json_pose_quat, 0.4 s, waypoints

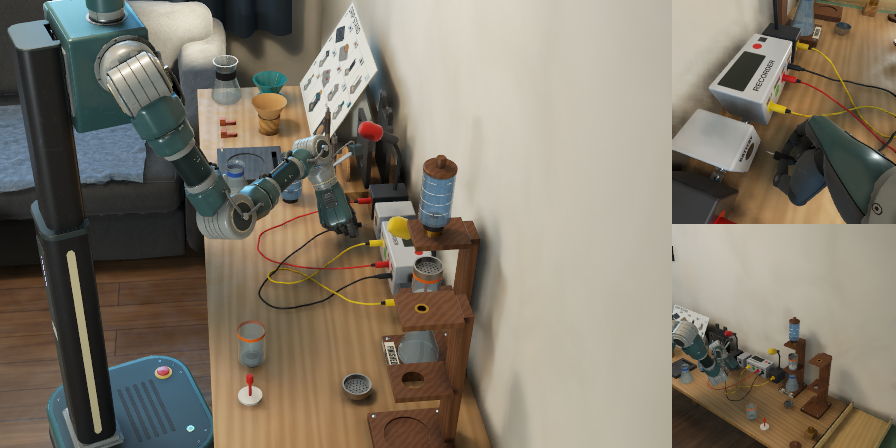R 557 -149 787, 53 9 -84, -32 -90 -29, 1, tips 18 34 106, 19 55 108, 6 45 63, -11 43 56, -22 42 51. Base. Camera -358 -1776 2175, 38 71 -59, 90 -44 4
{"arm": {"position": [0.557, -0.149, 0.787], "rotation": [0.101, -0.939, 0.199, -0.261], "gripper": 0.001, "thumb": [0.018, 0.034, 0.106], "index": [0.019, 0.055, 0.108], "middle": [0.006, 0.045, 0.063], "ring": [-0.011, 0.043, 0.056], "little": [-0.022, 0.042, 0.051]}, "base": [0.000, 0.000, 0.000]}

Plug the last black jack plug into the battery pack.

{"arm": {"position": [0.519, -0.155, 0.777], "rotation": [-0.015, -0.953, 0.166, -0.253], "gripper": 0.000, "thumb": [0.019, 0.041, 0.103], "index": [0.020, 0.048, 0.104], "middle": [0.006, 0.046, 0.063], "ring": [-0.011, 0.044, 0.055]}}
